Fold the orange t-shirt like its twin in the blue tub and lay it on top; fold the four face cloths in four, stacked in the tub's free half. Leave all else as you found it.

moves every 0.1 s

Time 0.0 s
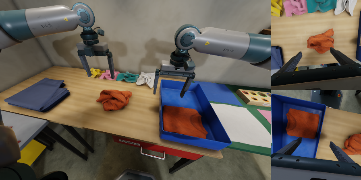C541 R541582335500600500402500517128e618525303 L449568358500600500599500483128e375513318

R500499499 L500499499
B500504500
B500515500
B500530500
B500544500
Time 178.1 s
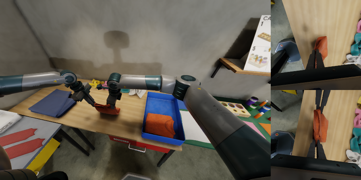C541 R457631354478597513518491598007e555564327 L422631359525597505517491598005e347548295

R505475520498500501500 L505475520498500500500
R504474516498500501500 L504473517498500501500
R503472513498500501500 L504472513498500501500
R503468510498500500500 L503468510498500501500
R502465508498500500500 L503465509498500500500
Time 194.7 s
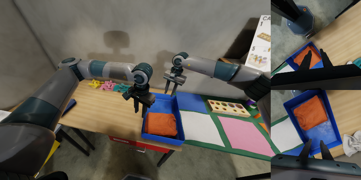C541 R560616371500600500429500570039e618549307 L504611325500600501424500564038e423551347

hold
hold
hold
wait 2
R500499499
B502506500
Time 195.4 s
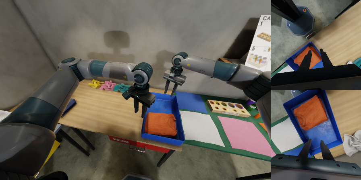C541 R560616371500600500429500571041e617549308 L504611325500600500424500565038e423551347

B506515500
B510527500
B513538500
B517548500
B520555500
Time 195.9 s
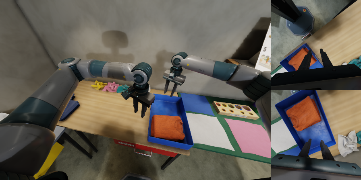C541 R559616371500600500429500571041e616549309 L503611325499600500424499565038e421551347

B522560500
B522564500
B523565500
B523564500
B522561500
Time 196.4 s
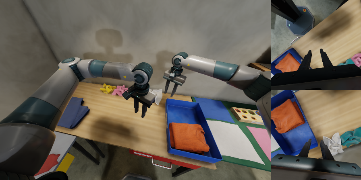C541 R560616371500600500429500571041e618549308 L504611325500600500424500565038e423551347

B520557500
B517549501
L501499498500500500500 B514540501
B510530500
B507519499
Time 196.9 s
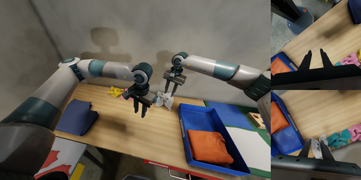C541 R561616371500600499429501571041e619549307 L504611325500600500424500565038e424551346

hold
hold
hold
hold
hold
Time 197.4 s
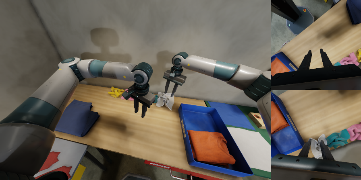C541 R560616371500600500429500571041e617549308 L503611325500600500424500565038e422551347

R498499500500501500500 L498500500500501499500
R500501499499507501500 L502501503501506498500
R502503498499514502500 L506504506502511496500
R504507498499520503500 L512508513502516495500
R506511499499522503500 L518513521502518494500
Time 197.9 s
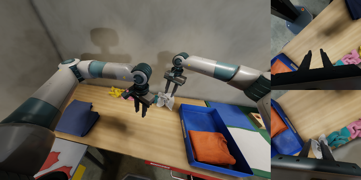C541 R561617371498600499438500578041e618550307 L505612327503600501430501571038e422553347

R508516499498523503500 L524518529502519494500
R510519500498523503497 L528523535503519494497
R512522499498523504500 L533527541503518493500
R514525499499523504500 L536529545503518493500
R515527499499522504500 L539532548503518493500
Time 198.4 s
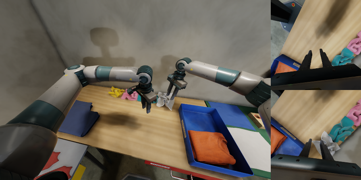C541 R565625371493600498466500594038e622555305 L517621341511599501451504587035e425561347

R516528500499522503500 L540533551503519493500
R516529500498522503500 L541534553503519493500
R516529500498523503500 L541534553503519493497
R515529500498523504500 L541534552504518493500
R515527500499523504500 L540533550504518493500
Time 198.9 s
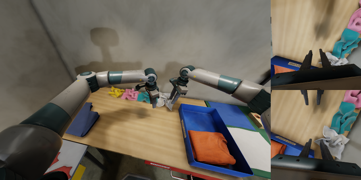C541 R571637371487599498496501600038e626563301 L533635361520598499475506597032e436570346

R514525500499523503500 L537530547504518492500
R512523500499523503500 L534527542504518492500
R510520500499523503500 L530523537504518492500
R509517500498523503500 L525519531504518493497
R506512500498523504500 L519514523503518493500
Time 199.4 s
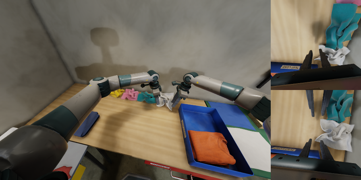C541 R576647371482598501528504596038e629569296 L547646378529596497501503600029e450577344

R504508500499521503500 L514509515503518494500
R501504499499516502500 L508505508503513495500
R500501499500509501500
hold
hold
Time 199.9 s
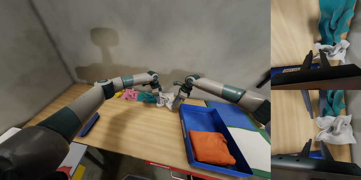C541 R578649372480598503546506588038e631570294 L550649382533594494517500598029e454579343

hold
R498507500 L499507499
R497517500 L499516500
R496530501e490514506 L499529500
R496539501 L499537500
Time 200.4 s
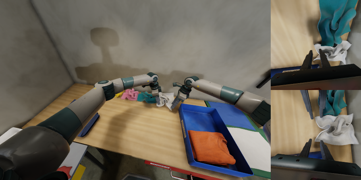C541 R577653372480598504547506588038e630573295 L551653382534594494517500598029e455581343

R496539501 L499538500
R496533501 L499532500
R497521500 L499520499
L499510499
hold
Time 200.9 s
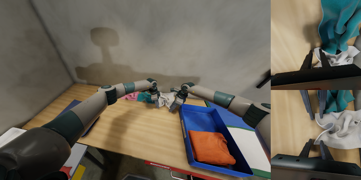C541 R576666373480598503546507588038e627578296 L551665383534594494517500598029e457588340

hold
hold
hold
R500499500500500500486 L499499500500500500491
R500499502500500500474 L499499501500500500481
R501499503 L499499502
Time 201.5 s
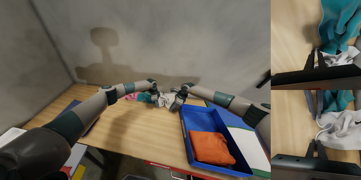C541 R577666373480598504546506588012e627578296 L551665383534594494517500598010e458588340

R501499504500500500494 L499499503500500500495
R502499504500500500494 L499499503500500500495
R501498504 L500499502
hold
hold
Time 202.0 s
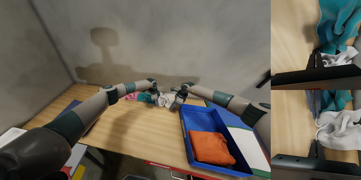C541 R577666375479598503546507588004e626579297 L551665384533594494517500598004e459587340

R500499500
L499499499
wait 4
R499492496 L497493496
R498485493 L495486492
R498472489 L491474487
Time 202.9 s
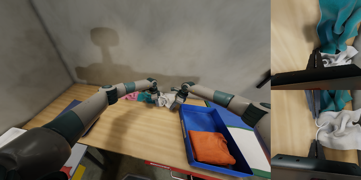C541 R577664374480598504546507588004e626578296 L550664384533594494517500598003e458587340

R497463486 L487464483
R497456485 L485456482
R497453486500499500500 L483454482
R497454488500496501500 L483455485
R496456491501493501500 L482457488499500501500
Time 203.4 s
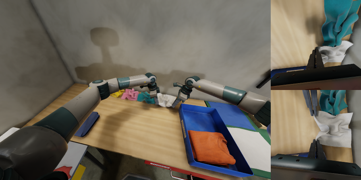C541 R577648369480598504546506589004e632570293 L545649378533594495517499599003e446580344

R495457492502491502500 L481458491499500502500
R495457493503490502500 L479457492
R495456494503489502500 L477457493500500503500
R494456495503489502500e502480501 L476456494
R493457496503489502500 L475457495500501503500
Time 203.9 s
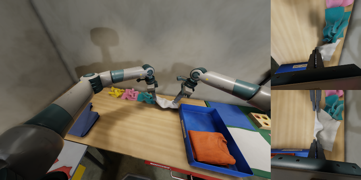C541 R575632367477597505533503594004e635563291 L537632375531595495517500599003e437570346

R492458496503489502500 L474457496500501503500
R492459496503489502500 L473459497
R491460496502489502500 L471460497500500503500
R487460497502492501500 L469461498
R483460497 L465460499
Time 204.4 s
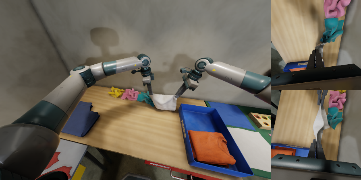C541 R572616366473596505519500598004e636556291 L527616374527596495517500598003e429561347

R476459498 L462459500
R472459498 L458459501
R469461499 L457461501
R469465499 L460465501
R473471500 L467472501
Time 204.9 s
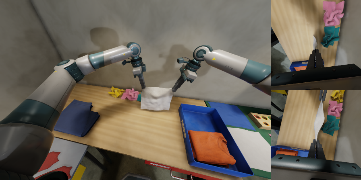C541 R562600366473596505518500598004e632548296 L512600375527596496517500598003e416553346

R479479499 L476480500
R488487500 L485487500
hold
hold
hold
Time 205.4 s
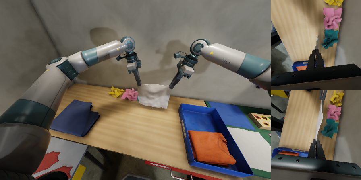C541 R557595366473596505518500598004e629545298 L505595375527596495517500598003e412550344

hold
hold
hold
R500499498
hold
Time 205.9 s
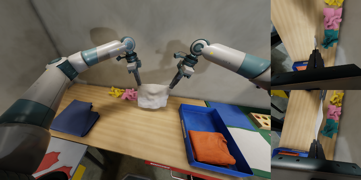C541 R557595366473596505518500598004e629545298 L505595375527596495517500598003e412550344

hold
hold
R500499499
hold
hold
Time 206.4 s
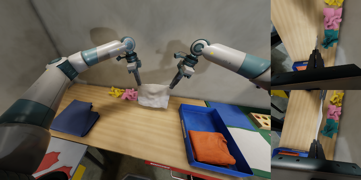C541 R557595366473596505518500598004e629545298 L505595375527596495517500598003e412550344

hold
hold
hold
hold
hold
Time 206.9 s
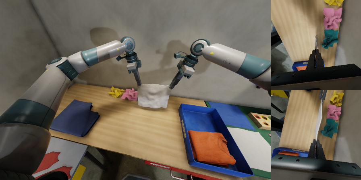C541 R557595366473596505518500598004e629545298 L505595375527596495517500598003e412550345

hold
hold
hold
hold
hold
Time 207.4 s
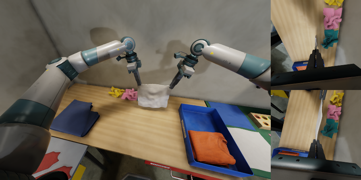C541 R557595366473596505518500598004e629545298 L505595375527596495517500598003e412550344

hold
R500505496 L499505497
R500513494e502506499 L498512494
R500524490500500501500e506511495 L497524490
R499532487e505509496 L497532487e491518497
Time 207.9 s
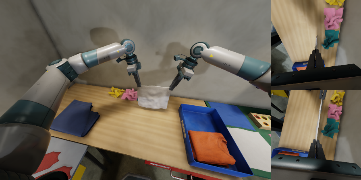C541 R557599365473596505518500598004e630547297 L505599374527596495517500598003e410552344

R499537483e509520493 L496537484e494514499
R499537482 L496537483e489520496
R498535480 L495535481500500499500
R497532479 L495532479
R496529477 L495529477
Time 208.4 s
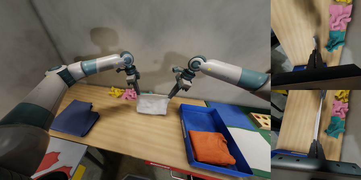C541 R557613358472596505518500598004e634554293 L504613368527596495517500598003e405560343

R496527475 L495527476
R496525473 L495525474
R496524472 L495524473
R495523471 L494523472
R495522471 L494522471
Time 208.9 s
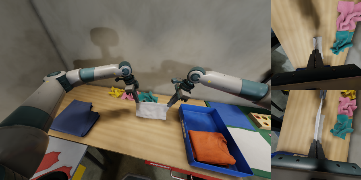C541 R555624348473596505518500598004e638560289 L502624358528596495517500598003e401566340

R495521470 L494522469
R495521468 L494521467
R494521465 L493522465
R494522463 L493521463
R493520463 L494520463
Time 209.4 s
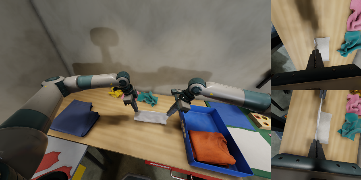C541 R553633336472596505518500598004e641565284 L499633346528596495517500598003e397572338

R494518466 L494518466
R495514472 L495515473
R496510479e503504495 L496511479
R498506487
L498502493
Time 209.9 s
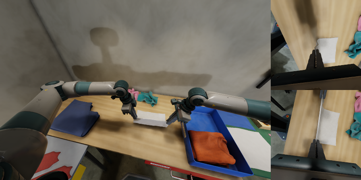C541 R551639326472596505518500598004e643568281 L498639335528596495517500598003e394577336

L499500497
hold
hold
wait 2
R501499506497500500500 L501500506497500501500e504497503
R503500514494500501500 L503500514494500501500e509495505
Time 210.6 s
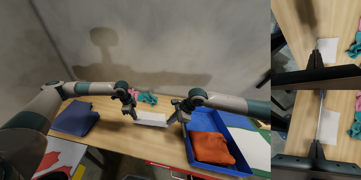C541 R551639326472596504518501598004e643568281 L498639336527596494517501598003e394577336

R506501524492500501500 L506501525492500502500
R507502531491500502500 L507502531491500502500
R507503532491500502500 L507503532491500502500
R506504530490500502500 L506504530491500501500
R506506527490500501500 L506506527491500501500
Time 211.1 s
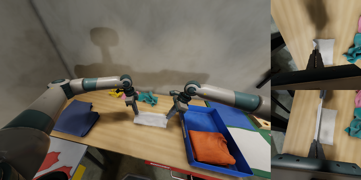C541 R554641337470595491517515597004e639568286 L501641347525595481517515597003e401576339

R505508525490500501500 L505508526490500501500
R505510524490500501500 L505509524490500502500
R504511523490500502500 L504511523490500502500
R504512522490500502500 L504512522490500502500
R504514520491500501500 L504514520491500502500
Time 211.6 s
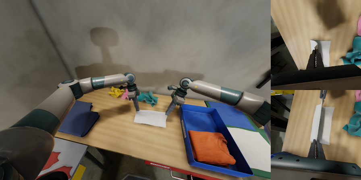C541 R556645347467592477516530594004e631571294 L503645357523592467517529594003e410578341

R503516519491500501500 L504516519491500502500
R503518517491500501500 L503518517491500502500
R503519516490500501500 L503519516490500502500
R503521516490500501500 L503521516490500502500
R503524515490500501500 L503524515491500502500
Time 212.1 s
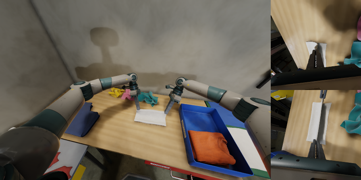C541 R558653355465587464516543589004e620577302 L504653364520587455516543589003e422582342

R502527514491500501500 L503527514491500502500
R502526511491500501500 L502526512492500502500
R501522508492500501500 L502523509492500501500
R501515505 L501515505495500501500
hold
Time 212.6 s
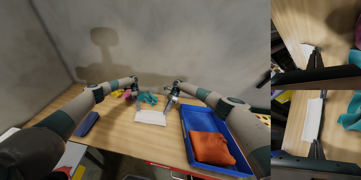C541 R559662359463581455515553584004e606583309 L505662369519581445515553583003e438587342

hold
hold
hold
hold
R500499499500500500508 L499499499500500500508
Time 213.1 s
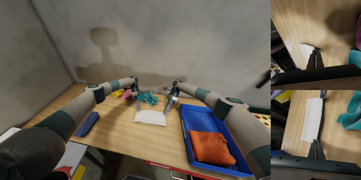C541 R559662359464582455515553584004e605584310 L505662369518582445515553584004e439587342

R500499498
L498498498
hold
hold
hold
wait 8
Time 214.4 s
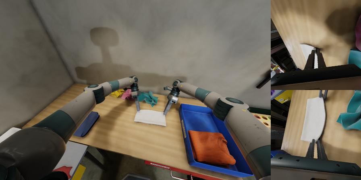C541 R559662359464581455515553584012e605584310 L505662369518582445515553584011e439587342

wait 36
R500498498500500500511 L499499498500500500511
hold
R502494499501500500509 L498495500502500500506
R503489502504500499500 L498489503504500499500
R504481505507500499500 L498481506507500499500
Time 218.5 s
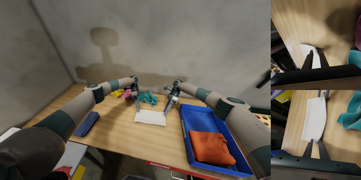C541 R560661359464582456515552584024e607583309 L505661369518582446515552584024e437587342

R504475507509500498500 L497475507508500498500
R502473506508503497504 L496472507510500499500
R499475504507508494500 L492473505511500499500
R495479502505513492500 L486475503511500500503
R490480500504516490500 L479477501512500500500
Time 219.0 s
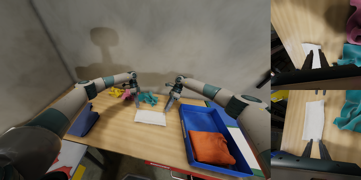C541 R560652361467588467523542588028e615576306 L503652372519589458516540590027e426581343

R485482498503518490500e510482497 L472477500512500500500
R481481497504518490500 L467477499512501500500
R477483496504518490504 L463477498511501500500
R475483496504518490500 L460478498511501501500
R472485496503518490500 L458479497511501501500
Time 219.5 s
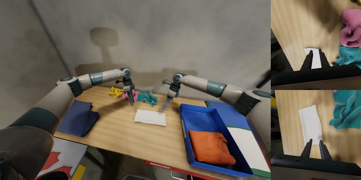C541 R553646361473594479549532581032e619568305 L490643372519594473517524596027e408574341

R471486496503518490500 L457480497511500501500
R469487495503518490503 L458481497511500501503
R469489496504518490500 L460483497511500500500
R470492495504518490500 L464485497512501501500
R471494496504518489500 L468487498512501501500e465488483
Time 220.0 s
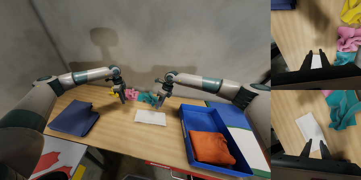C541 R541641360483598489572520567035e614562309 L474636372518598489517508598030e389569335

R471496496503518490500 L472488498510501501500
R470499497502519491500 L476490497
R468502497502519493503 L478491497
R466506497502520493500 L481492496
R463508497502520493500e462499517 L481492496
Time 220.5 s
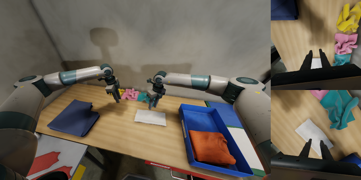C541 R529641359493600495588509546038e604559316 L464632371517598497517500598030e379565329

R461510497502520493500e457501518 L482493496
R460511497502520493500e454503517 L482493496
R460513497502520494500e453504516 L483494496
R461513498502520494500e452506514 L484494496
R464513498502520494500 L486494496
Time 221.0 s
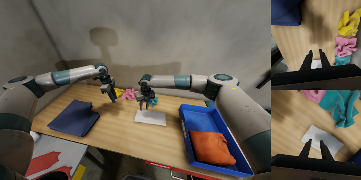C541 R513646359502600498598499520038e587560323 L457630370517598497517500598030e374564326

R467512498502520493500 L488495496
R472511498502520493500 L490495497
R477509498502520493503 L493497497
R485506498502520494500 L495497498
R490504498502516495500
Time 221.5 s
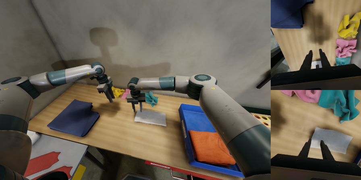C541 R502651358511599498599489492041e571562326 L453629369517598497518500598030e371563323

R496501498501510497500
hold
hold
hold
L500499499
hold
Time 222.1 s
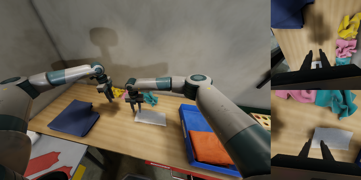C541 R501651358513599497598486483041e567563326 L453629369517598497518500598030e371563323

hold
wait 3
R502499499 L502499498
L503498498
hold
hold
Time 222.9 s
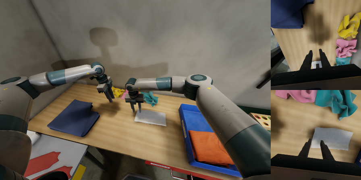C541 R501651358513599497598486483041e568563326 L453629369517598497518500598030e371563323

L501499499
R501499499
hold
R501500499500500500497
R501506499
R501515499
R501526499
R501533499
